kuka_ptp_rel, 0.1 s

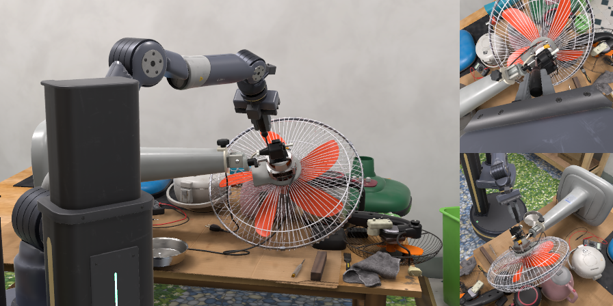R joints 80 42 48 20 54 148, 245 -666 365, 38 -52 -76, -81 -59 0, 21. Torso joints 321. Camera -1120 416 683, 79 -57 -22, -58 -82 1

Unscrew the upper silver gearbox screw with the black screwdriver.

GRIP(0.2)
